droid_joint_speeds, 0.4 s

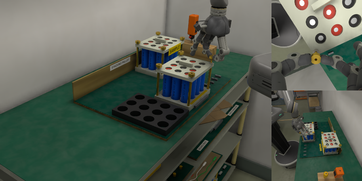R joints -46 38 -57 126 36 50 -52, 482 -20 170, 0 0 -100, 99 -11 0, 17, tips 0 -23 157, 30 95 176, 0 17 159, -30 94 177. Torso joints 838. Base. Camera -393 843 623, 77 -45 -45, -50 -87 2

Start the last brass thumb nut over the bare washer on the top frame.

[0.05, 0.04, 0.07, 0.01, 0.09, -0.06, -0.04, 0.98, 0.000, 0.000, 0.000, 0.000, 0.000, 0.000, 0.000, 0.000, 0.000, 0.000, 0.000, 0.000, 0.000, 0.000, 0.000, 0.000]
